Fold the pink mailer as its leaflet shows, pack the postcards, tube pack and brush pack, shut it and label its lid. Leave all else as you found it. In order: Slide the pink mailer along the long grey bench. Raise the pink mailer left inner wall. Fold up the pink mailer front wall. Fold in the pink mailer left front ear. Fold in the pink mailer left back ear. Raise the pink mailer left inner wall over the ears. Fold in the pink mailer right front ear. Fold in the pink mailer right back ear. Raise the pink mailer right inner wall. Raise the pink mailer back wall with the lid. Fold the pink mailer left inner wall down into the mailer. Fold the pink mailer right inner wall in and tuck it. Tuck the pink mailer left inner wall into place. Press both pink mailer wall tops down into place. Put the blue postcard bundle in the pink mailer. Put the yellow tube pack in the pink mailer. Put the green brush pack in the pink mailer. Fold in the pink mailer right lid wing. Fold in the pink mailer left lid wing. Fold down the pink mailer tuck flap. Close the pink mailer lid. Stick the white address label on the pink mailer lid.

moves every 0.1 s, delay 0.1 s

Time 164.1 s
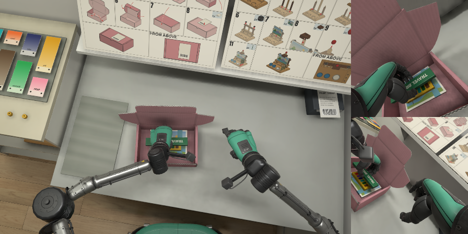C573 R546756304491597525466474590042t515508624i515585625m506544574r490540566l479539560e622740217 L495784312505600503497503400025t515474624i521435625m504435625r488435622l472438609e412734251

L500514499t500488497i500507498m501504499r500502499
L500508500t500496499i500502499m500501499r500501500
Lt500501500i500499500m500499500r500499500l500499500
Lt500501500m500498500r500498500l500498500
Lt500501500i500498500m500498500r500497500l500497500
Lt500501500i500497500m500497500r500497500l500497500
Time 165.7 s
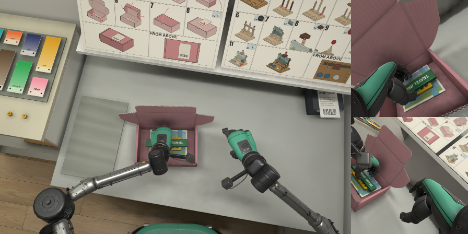C573 R546756304491597525466474590042t515508624i515585625m506544574r490540566l479539560e621739217 L495788312505600503497503400041t515481624i521425625m504425625r488425622l472423609e412735251

L493444487502501499500e486476497
L486440486505503499500e480476491
L478438490507504498500e474477484
L473438495509505498500e472478480
L471439497510505498500e471482477
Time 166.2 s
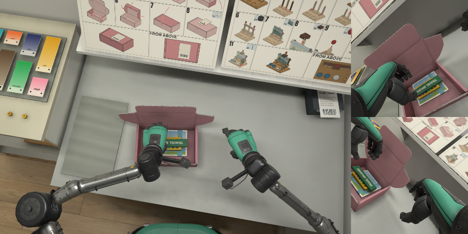C573 R546755304491596525466474590042t515508624i515585625m506544574r490540566l479539560e622739217 L490758306507599509494510401041t515481624i521425625m504425625r488425622l472423609e404724248

L472442498509505498500e476484478
L477451499508504498500e482486481
L483465499506503498500
L491481499
hold
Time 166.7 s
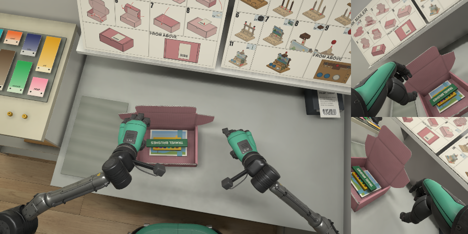C573 R546755304491596525466474590042t515508624i515585625m506544574r490540566l479539560e622739217 L477731306512596524487525404041t515481624i521425625m504425625r488425622l472423609e392716238

hold
hold
hold
hold
Lt500501500i500498500
Lt500507502i500491502m500495501r500498500
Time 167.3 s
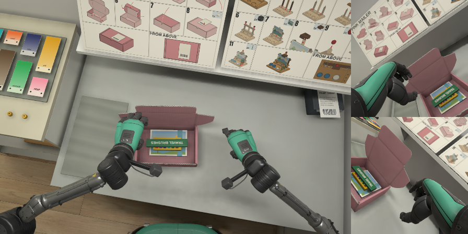C573 R546755304491597525466474590042t515508624i515585625m506544574r490540566l479539560e622739217 L476729306512596524487526404041t515481624i521425625m504425625r488425622l472423609e392716237

Lt500518502i500482502m500485502r500490501l500495500
Lt500525499i500475499m500476501r500479501l500486498
Lt500522497m500476499r500476500l500481496
Lt500514497i500488497m500484498r500482499l500482494
Lr500489498l501489496
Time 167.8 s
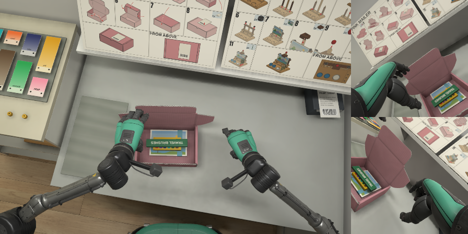C573 R546755304491597525466474590042t515508624i515585625m506544574r490540566l479539560e622739217 L476729306512596524487526404091t515506624i521399626m504401627r487405623l472409608e392716237

Li500498499
Ll500497499
Rt500499500i500501500m500500501 Lr500499500l499498499
Rt500495501i501506501m500501512r500499505l500500501
Rt500488500i503513500m499509531r499501525l501498514
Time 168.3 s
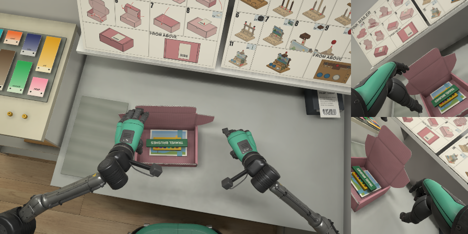C573 R546755304491597525466474590042t515508624i515586625m506544574r490540566l479539560e622739217 L476729306512596524487526404096t515512623i521395624m504394625r487394621l472397603e392716237

Rt500484499i505514500m498537546r496527550l499510538
Rt500486498i504513498m498559536r496557548l493542546
Rt500491498m499551516r498556527l491562527
Ri501503499m500525501r501535505l494552503
Rm500509499r501518498l500521495
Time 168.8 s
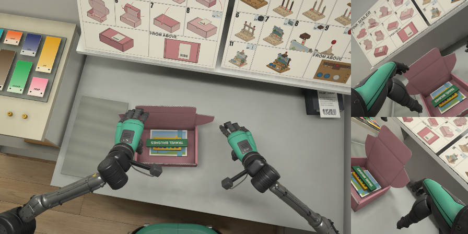C573 R546755304491597525466474590096t515489623i520603625m504601626r487594624l472588609e622739217 L476729306512596524487526404096t515512623i521394624m504394625r487393621l472396603e392716237

Rl501509495
Rl500505497
hold
hold
hold
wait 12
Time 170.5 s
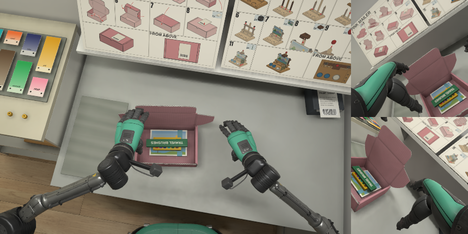C573 R546755304491597525466474590096t515488623i521605625m504606625r487606622l472603603e622739217 L476729306512596524487526404096t515512623i521394624m504394625r487393621l472396603e392716237

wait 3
R490491502498499499500t500508502i500497501m500497500r500498500l500497502 L510497511t500492501i500507501m500503500r500503500l500502501
R480481506496498498500t500514502i500491501m500491500r500492500l500493504 L521494524t500487501i500513501m500509500r500509500l501506503
R473475516495497498500t500516501i500488500m500487500r500489500l500490505 L532491537t500484501i500515501m500512500r500512500l501510505
R473476528494497498500t500512500i500490499m500487500r500489500l500490504 L537492543t500487500i500513500m500512500r500512500l500511504
R481485539496497499500t500510499i500491499m500488500r500489500l500489502 L537499542t500487500i500513500m500512500r500512500l500511503e541494529
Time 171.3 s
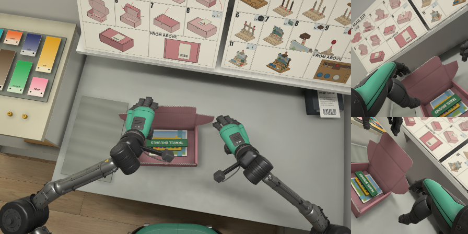C573 R538748308493598519463480591076t515503625i521593626m504595625r487597622l472594608e615740228 L486727317512596524487525404076t515498624i521409625m504405625r487404621l473406607e400715245

R492499545t500506500i500489500m500488500r500489500l500493501 L532510536t500487500i500512500m500512500r500512500l500511501
R500519534500500500500t500506500i500494500m500495500r500489500l500495500 L519518521t500487500i500512500m500512500r500512500l500512500
R502533519i500495500m500495500r500495500 L508522507t500496500i500505500m500512500r500512500l500509500
R502535506t500504500i500498500m500499500r500497500 L500515500t500498500i500504500m500505500r500505500l500504500
R501526501t500513499i500493500m500497500 L499505499t500498500m500505500r500505500l500502500
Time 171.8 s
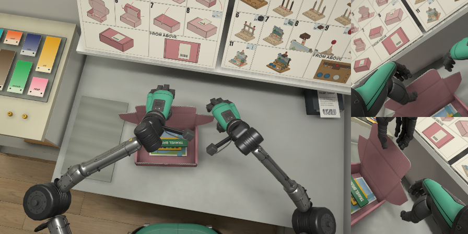C573 R535755324493599515461484590055t515512624i521582625m504582625r487582622l472583609e603742240 L497734329512596524487525404043t515482624i521425625m504424625r487423621l473424609e414716255

R501514499t500501500i500499500m500499500 Lm500503500r500503500
Rt500497500m500499500 Lt500499500i500501500m500501500
Lt500493499i500505500m500502500
L500500500t500498500i500501500m500501500
Lt500493499i500503499m500503499
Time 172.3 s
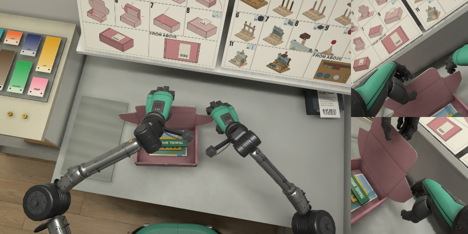C573 R535760324493599516461483590052t515514624i521580625m504581625r487581622l472583609e604745237 L497734329512596524487526404034t515477624i521430625m504427625r488427621l473425609e414716254

Lt500502500i500497500m501500500
L500505499t500497500i500504500m500504500r500505500l500505500
L499514498t500498501i500503501
L498516498i500504500m500504500r500505500l500505500
L498509499t500497500i500505500m500504500r500505500l500505500
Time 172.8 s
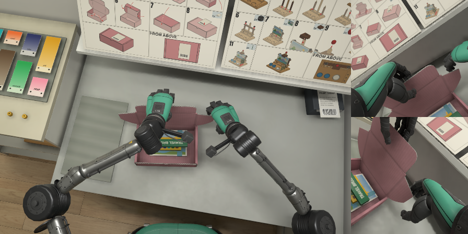C573 R535760324493599516461483590052t515514624i521580625m504581625r487581622l472583609e604745237 L496738329512596524487526404027t515474624i521433626m504431625r488431621l473429609e413718254

Lt500495500i500506500m500504500r500505500l500505500
Lm500504500r500505500l500505500
Lt500496500i500505500m500504500r500505500l500505500
Lt500496500i500506500m500504500r500505500l500505500
Lt500496500i500506500m500504500r500505500l500505500
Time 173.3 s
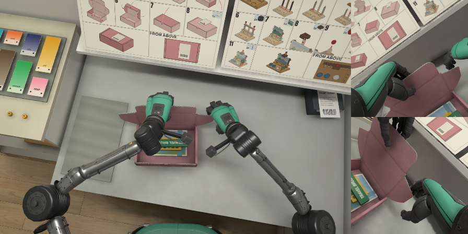C573 R535760324493599516461483590052t515514624i521580625m504581625r487581622l472583609e604745237 L496739329512596524487526404015t515468624i521440626m504437625r488439622l472437609e413719254

Lt500496500i500506500m500504500r500505500l500505500
Lt500495500i500506500m500505500r500505500l500505500
Lt499495500m500505500r500505500l500506500
Lt499499500m500505500r500505500
Lm500505500
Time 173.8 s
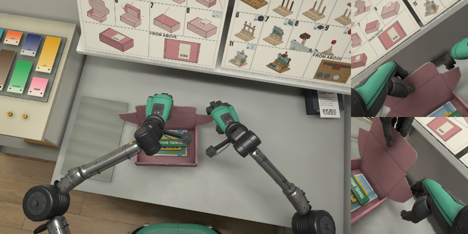C573 R535760324493599516461483590052t515514624i521580625m504581625r487581622l472583609e604745237 L496739329512596524487526404003t515463625i521447626m504445625r487447622l472446609e413719254

Lt500496499i500504499m500499500r500503500l500503500
Lt502481493i499512496m500502498r500505500l500504500
L500500500t504466484i498519491m500506496r500504500
Lt506458476i497525487m501509495
L500501500r502507496
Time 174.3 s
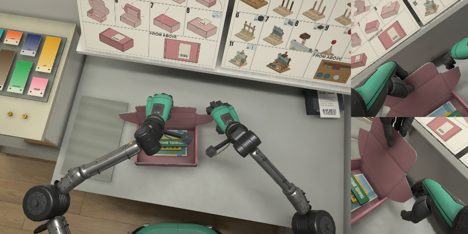C573 R535760324493599516461483590052t515514624i521580625m504581625r487581622l472583609e604745237 L496739329512596524487526404000t516461624i522449626m504449623r487451623l472450610e413719254

L500503500t505461477r502508496l501503499
R500500495501500500500 L500505500t505461478
R502501486503500501500
R502503477508500503500
R498506471515500506500
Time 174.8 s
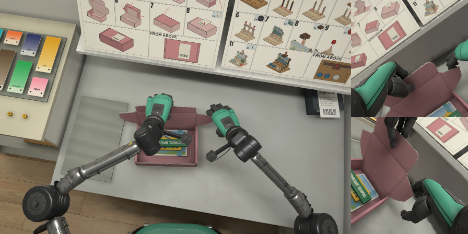C573 R535760320492598519461479590053t515514624i521582625m504581625r487581622l472583609e606745235 L496740328512596525486526404000t516461624i522449626m505449623r487452622l472451609e412719254

R490508469520500509500e524512461
R481509471522500510500i501496500
R473509479522500510500i501495500 Lt504461478l502502499
R467508488521500509500i501495501
R465508496518505507500
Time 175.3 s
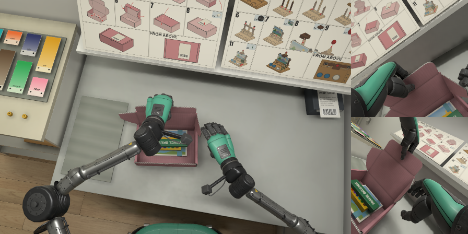C573 R528763309480585549467447578053t515513624i520581625m504581625r487581622l472583609e614754218 L496740328512596524486526404000t516461624i522449626m505449623r487452622l472451609e412719254

R466506502514513505500
R469504508509519503500i502500500
R472502513504522501500
R476501516501521500500i501502500
R482500516500516500500i501503500
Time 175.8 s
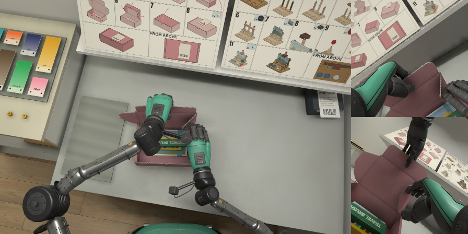C573 R512765312491570570492429570050t515513624i522577626m504581625r487581622l472583609e591776218 L496740328512596525486526404000t516461624i522448626m505449623r487452622l472451609e412719254

R489500513500509500500i500504500 Lt504462478m500506497r502508496l502502499
hold
R498500495i500505500
R499498481
R499496467499500499500i500504500e507503488
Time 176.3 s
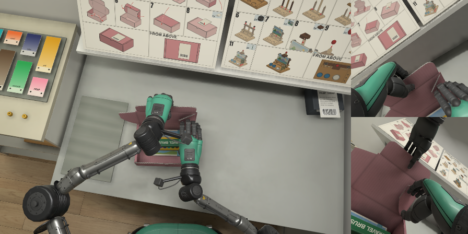C573 R508765315499570571500429570052t515513624i522579625m504581625r487581622l472583609e578779222 L496740329512596525486526404000t516460624i522448626m505449623r488451622l473451609e412719254

R500493456498500500500e509504485
R507479463493498501500t500505500i499496500m500495500r500495500l500495500
R518460484485495502500
R525445504479493503500t500505500i500495500m500495500r500495500l500495500
R527440513476492504500t500504500i500495500m500496500r500495500l500496500e485472550
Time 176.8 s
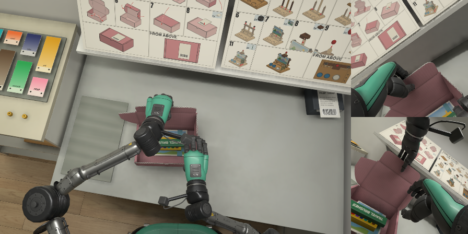C573 R513753299495579560498439579045t515517624i521578625m504576625r487577622l472579609e580779220 L496740328512596525486526404000t516460624i522448626m505449623r488451622l473451609e412719254

R521452511481493503500t500499500i500498500m500499500 Lt501479492i498513495m500503499r501504498l501501500
R510475505490496501500t500508499i500495500m500498500 Lt499500500i500501500m500501500r500501500l500501500
Rt500501500i500498500 Lt500501500i500499500m500499500r500499500l500499500
R500500501500500500500t500506499i500496499m500498499 Lt500501500i500498500m500498500r500498500l500498500
R500500501t500498500i500499500m500499500 Lt500501500i500497500m500497500r500497500
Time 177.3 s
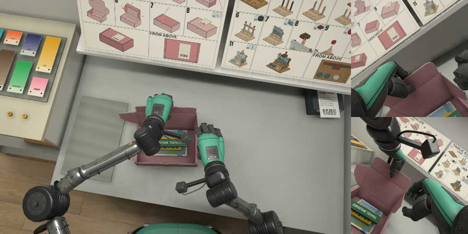C573 R520738302488590541493458590035t515522624i521573625m504573625r488573622l472575609e575770236 L496740328512596524486526404001t516463625i522447626m505448624r488451622l473450609e412719254

Ri500501500 Lt500501499i501493501m500497500r500497500l500497500
R500500500 Lt500505500i500489500m500493501r500492500l500490500
Ri500501500 Lt499505499i500491497r500492499l500490500
Lt499503500i499490499m499495501r500492499
Lt499500500i499497499l500495500
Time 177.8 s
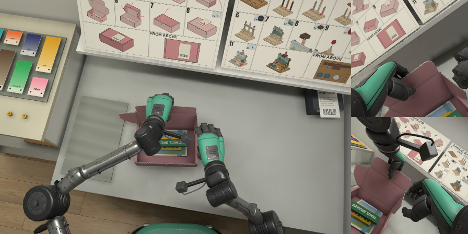C573 R520738302488590541493458590037t515521624i521573625m504572625r488573622l472575609e575770236 L496741329512596524487526404014t515469624i522439625m505440624r488442622l472440609e412720254

L501493500t500503500i500496500m499494500r500493500l500492500
L501480500t500509500i500493500m500489501r500489500l500488500e502489501
R495494503498500500500 L495468500t500514500i500487500m500485500r500489500l500486500e500483500
R487482508494500500500e489476526 L485462499499500500500t500515500i500487500m500486500r500488500l500486500
R475473515490500499500e488455541 L469470500498500500500t500510500i500491500m500491500r500490500
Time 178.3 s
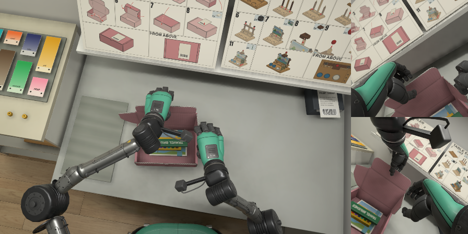C573 R518736303488591539493460591037t515521624i521573625m504572625r488573622l472575609e574769237 L495732329512596524487526404039t515479624i521426625m504426625r488428621l472424610e413716254

R464468524488500499500e489437545 L452487502498500500500
R458474533490500499500e490434538 L441505503497501500500
R456484539e492439528 L438513502497502501500
R459499540e493452517 L445523500498505502500
R465512536500500501500e489470509 L455536499498509503500
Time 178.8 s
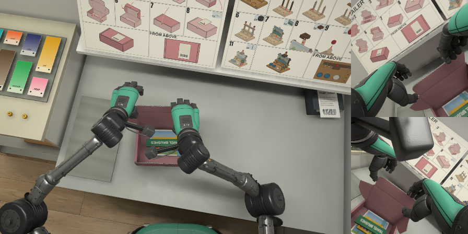C573 R499725318491596525493474596037t515521624i521573625m504572625r488573622l472575609e568740256 L469730330511597520485522404052t515487624i521420625m504420625r488420621l472417610e399715245

R475521526e489491503 L466547498499514504500
R487526513 L474555497499516505500
R496522504 L482552497499515505500
R501511501 L487541498500512504500
L492526498500508502500
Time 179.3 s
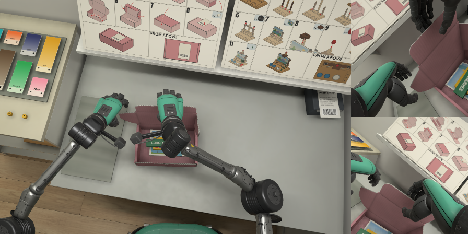C573 R491735327490596525493474596037t515521624i521573625m504572625r488573622l472575609e565735258 L454755328508598516460518410052t515487624i521420625m504420625r488419621l472417610e389723233

L497511498500504501500
hold
L500499500
hold
R500505500t500504500i500495500m500495500r500494500l500495500
R500515502
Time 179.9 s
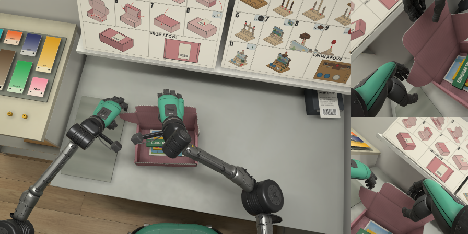C573 R491735327490596525493474596036t515521624i521573625m504572625r488572622l472575609e565736258 L452759328508599515455517412052t515487624i521420625m504420625r488419621l472417610e388725231

R501517502500499500500i500495500m500495500r500494500l500495500
R501510501t500503500i500495500m500495500r500494500l500495500
Ri500495500m500495500r500494500l500495500
Rt500503500i500495500m500495500r500494500l500495500
Rt500503500i500495500m500495500r500494500l500495500
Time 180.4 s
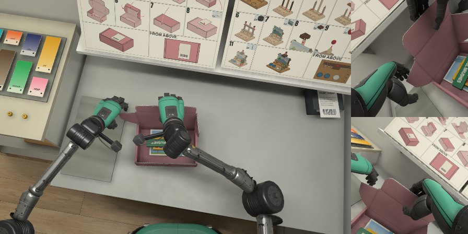C573 R491740328489596525492474596022t515526624i521564625m504563625r488562622l472566609e566739257 L452759328508599515455517412052t515487624i521420625m504420625r488419621l472417610e388725231

Rt500503500i500495500m500495500r500494500l501495500
Rt500503500i500495500m500495500r500494499l501495500
Rt499504500i500495500m500495500r500494499l500495500
Rt499504500i500495500m500495500l500495500
Rt500504500i500494500m500495500l500495500
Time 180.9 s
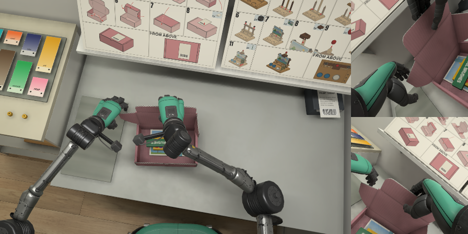C573 R491740328489596525492474596010t515531624i521556626m504555625r487553621l472558609e566738257 L452759328508599515455517412052t515487624i521420625m504420625r488419621l472417610e388725231

Rt500504501i500495500m500496500r500499500l500496500
Rt500504501l500497500
Rt500505500
Rt501508498i500494498m500498499r500497500l500497500
Rt502523491i499486494m500494497r500496500l500496500
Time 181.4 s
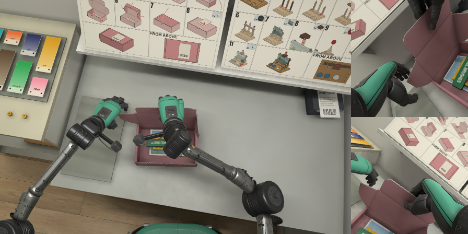C573 R491740328489596525492474596001t515536625i521552626m504551626r487551621l472553609e566738257 L452759328508599516455517412052t515487624i521420625m504420625r488419621l472417610e388725231

Rt505535481i498478489m501490494
R500501500t505539478i496476488m501489494r501495497
R500503500t505539478i496475487m501489494r502494497
R500504500t505538479l502497499 L499500495501500499500
R500505500t505538478m503489494 L497501486502500499500
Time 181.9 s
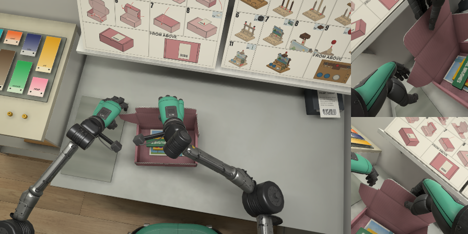C573 R491741328489596525492474596000t515539624i522551626m502549625r488548621l472549610e566739257 L452759328508598516455517412052t515487624i521420625m504420625r488419621l472417610e388725231

Rr501495497l501498499 L497503477507500497500
L500505471514499493500
L506507470519499491500
L513508473519500490500
Rr500496498 L520508478518501491500i500504500
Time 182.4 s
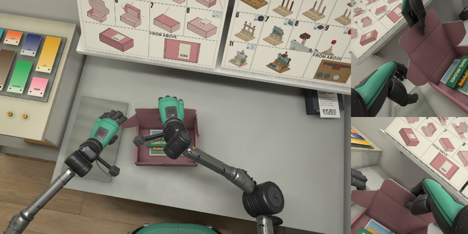C573 R491741327489596525492474596000t516538624i522550626m505549625r488548621l472549609e567739257 L453761316517592536459540418054t515487624i521417625m504420625r488419621l472417610e380725216

L525508486517500492500
L528507492517500492500i501504500e503525497
L530507497515496493500i501503500e509537505
L530506502512488495500i502502500
L530502507508481496500
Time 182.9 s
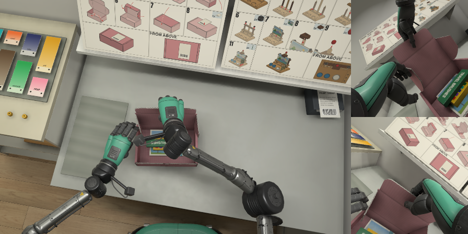C573 R491741327489596525492474596000t516539624i522551626m505549625r487549621l472549609e567739257 L465764311527576559467565431052t515487624i520421625m504420625r488419621l472417610e379734210

L528501512504477498500i502499500
L524501514501479500500i501497500
L518502515500484501500
L511501513500490501500i500496501
L505501508
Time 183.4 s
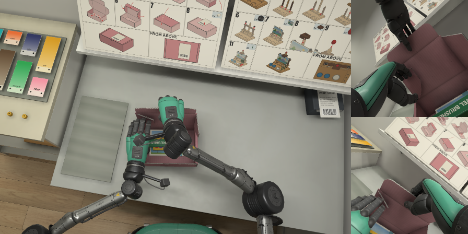C573 R491741327489596525492474596000t516539624i522551626m505550625r487549621l472549609e566739257 L477764317506571571494571430051t515487624i522421625m504421625r488419621l472417610e395755224

L502500496
L500499482i500498500
L498496467499500500500e488495488
L496494456i499498499e483491483
L485485462495502499500t500497500i500502500m500501500r500501500l500501500
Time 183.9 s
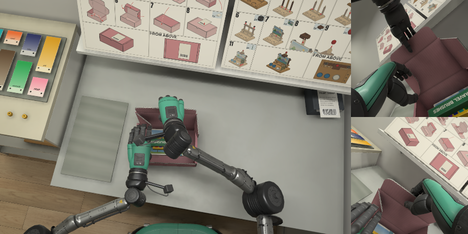C573 R491741328489596526492473596000t516539624i522551626m505549625r487548621l472548609e567739257 L478763310505571571495571430052t515487624i521420626m504420625r488419621l472417610e396757223

Rt504537479r501495498l502499499 L467472480488505498500t500492500i500505500m500502500
R500504498502501500500 L457462498483507498500t501488499i500507500m500503500
R500504493507501500500 L458457510481507498500t500501500i500499500m500501500
R500504490513500501500 L464455519480505499500m500499500
R501506490519500501500r501494497l500499500 L474451530476503499500m500499500
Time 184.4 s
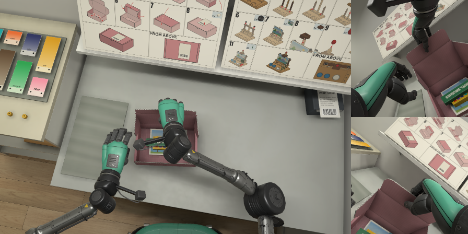C573 R491741326489594532492467594000t516539624i522551626m505549625r487548621l473549609e568740256 L460747303512585551490552415043t515481624i521423625m504422625r488420621l472418610e380734212

R501508493523501502500e521518489 L490454537473501500500
R501509495525501502500 L515468540471500503500e550498583
R501511497526500502500 L537488538472498506500
R501514497526500502500 L552507532476495508500
R501515497526500503500 L555519524482494508500
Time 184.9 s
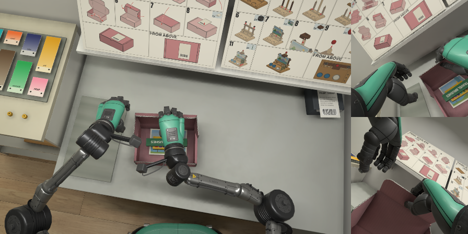C573 R491742323486572568494431572000t516539624i522551626m505549625r487548621l473549609e577749251 L464731320507599507490508401049t515485624i521421625m504421625r488420621l472418610e397729241

R501517497526500503500e509521485 L546521516487495506500
R501519498525501503500e506518486 L531517511492496504500
R501520499525501503500e502517487 L515510507496497502500
R501521499525500503500t505538478i497476488r502494498e499516489 L506504504
R501523499525499503500e495514492 Lt502494500
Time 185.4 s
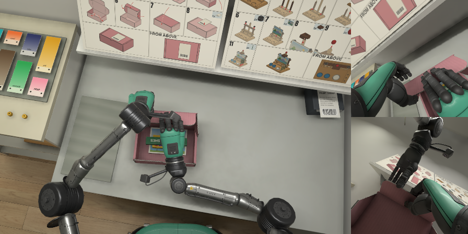C573 R491745322485534593497406534000t515539624i522551626m505550625r486549622l473550609e581758244 L480738325500599489496489401053t514490624i521421625m504421625r488420621l472418610e420725257

R501521500523499503500e491511496
R500518501519500502500e490507499 Lt500499500
R500515501513499502500e491505500
R501510501506499502500
Rr502491496
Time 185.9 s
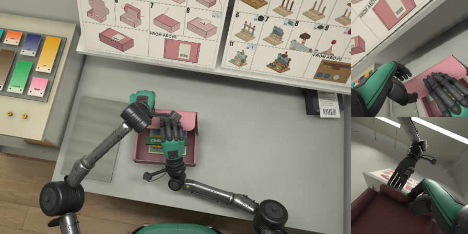C573 R491749322484499599499400499000t515539624i521550626m505551625r487550623l473550609e577762243 L481739325500599490497490401049t515485624i521421625m504421625r488420621l472418610e421726257

hold
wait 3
L500501502
L500501503
hold
hold
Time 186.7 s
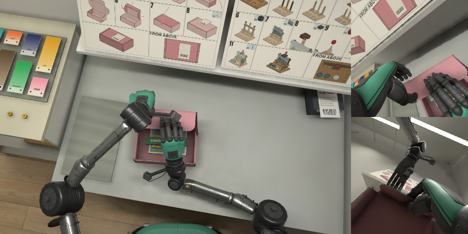C573 R491749322485499599499400499000t515539624i521550626m505551625r487550623l473550609e577762243 L481739326500599490497490401049t515485624i521421625m504421625r488420621l472418610e421726257

hold
L500513503500502500500
Rt506539478i498478489l499498500 L500524505500503500500
L500526505500503500500
Rt504530486i498483493m500491496r502493497l499499499 L500518504500503500500
Rt501511496i500494498m500497499r501498499l500500499 L500510503
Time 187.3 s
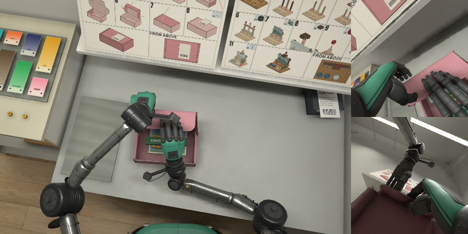C573 R491749322485499599499400499000t515538624i521550626m505550625r487550623l472550610e577762243 L481746327499599490494490401049t515485624i521421625m504421625r488420621l472418610e420729256

Rt500500499i500501500m500501500r500501500l500501500
Rt500500499i499502500m500502500r499502500l500502500
Rt500500499i500503500m500502500r500502500l500503500
Rt500499500i500505501m500502500r500502500
Rt500495500i500508499m500506499r500504499l500506500
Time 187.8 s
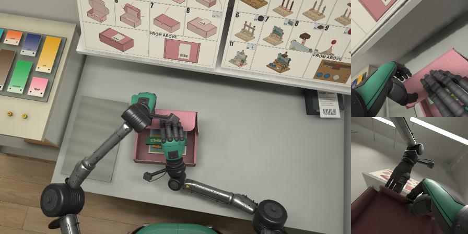C573 R491750322484499599500400499002t515536624i521551626m505553625r487553623l473551609e577762242 L481748327499599490492490401049t515485624i521421625m504421625r488420621l472418610e419730256

Rt500492501i500514499m500511500r500510499l500512500
Rt500496501i500514498m500510500r501510499l500510500
Ri500507499m499504500r501508499l500507500
R500500498t500499500i500501500m499502500l499505500 Lt500499500
R499500487t500496499i500501500m499503500r500504500l499506500
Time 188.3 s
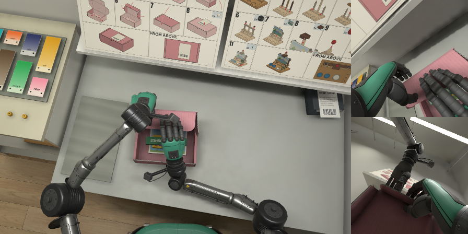C573 R491751322484500599500400500021t515530625i521566625m505564625r488564621l473564609e577762242 L481748328499599489492489401050t515486624i521421625m504421625r488420621l472418610e419730256

R499501475
R504502463499499499500t500498500m500502500 Lt500498500
R513504458497497499500e528503484
R531508465493494498500e546493480 L501502500t500497500
R548513475490492497500i500500501e560483474
